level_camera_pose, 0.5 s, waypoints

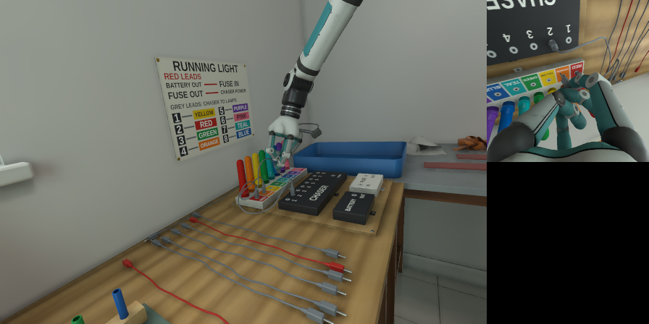R 77 196 685, -37 92 -14, -93 -35 13, 18, tips 0 29 99, 15 -3 145, 6 -9 116, -6 -10 116, -7 0 140. Base. Camera 319, -3 24 97, 99 13 0
R519549421463592486407465513018t500500500i500500500m500500500r500500500l500500500 B500500500

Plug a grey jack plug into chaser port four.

R538560428456589488410456502019t500499501i489502494m489498490r511499490l510500493
